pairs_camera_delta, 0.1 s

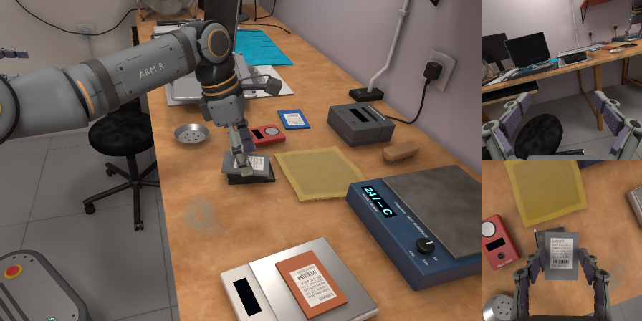R 13 -8 663, 30 78 55, -9 60 -79, 63. L -621 -271 971, 97 -5 23, 19 75 -63, 106. Camera 455, 3 -79 -61

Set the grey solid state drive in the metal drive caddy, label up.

R: position x=+1 y=-2 z=+21 rotation rx=+0.8 ry=-8.4 rz=-7.0 grip=-10 | L: position x=+0 y=+0 z=+0 rotation rx=+0.1 ry=+0.0 rz=+0.0
